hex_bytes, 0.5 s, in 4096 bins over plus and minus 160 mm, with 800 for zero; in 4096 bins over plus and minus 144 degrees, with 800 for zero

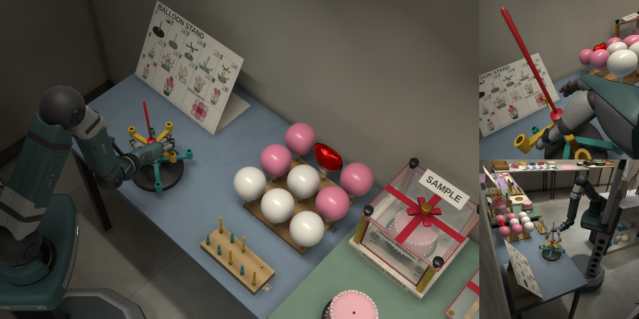R -265 1418 1083, -12 50 86, 99 0 14, 96, tips 15 -12 123, 21 105 124, 4 105 126. Base. Camera 1597, 1 82 58, 100 -1 0

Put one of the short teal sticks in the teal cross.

7BF8DC5F67E27917E97CD80292C8057FE6EE80580170E7F8800800800
